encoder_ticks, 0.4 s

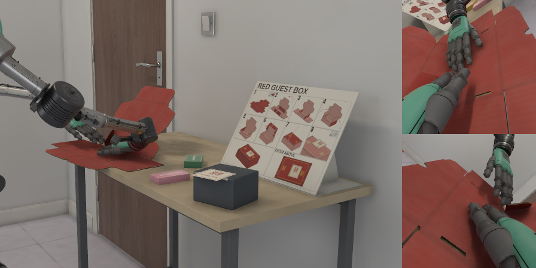R joints 51 23 -52 50 105 -70 -97, 524 -83 705, -1 29 -96, -10 95 29, 33, tips 55 104 74, 27 146 94, 4 157 98, -18 147 95, -40 123 85. L joints 34 51 -48 97 82 -43 -42, 479 144 744, 7 -13 -99, -46 87 -15, 30, tips 56 -104 75, 27 -143 97, 4 -153 102, -18 -144 98, -40 -121 88. Torso joints 241. Base. Camera -251 -1623 1146, 58 80 -18, 81 -59 1
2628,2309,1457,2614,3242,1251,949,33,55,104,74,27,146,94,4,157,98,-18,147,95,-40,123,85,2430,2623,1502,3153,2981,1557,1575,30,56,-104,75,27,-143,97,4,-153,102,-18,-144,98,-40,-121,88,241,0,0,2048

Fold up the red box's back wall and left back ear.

2637,2304,1432,2612,3209,1265,978,16,55,104,74,27,137,104,4,143,112,-18,138,105,-40,122,85,2442,2601,1500,3131,2961,1562,1598,30,56,-104,74,26,-143,97,4,-153,102,-18,-145,97,-40,-123,85,240,0,0,2048
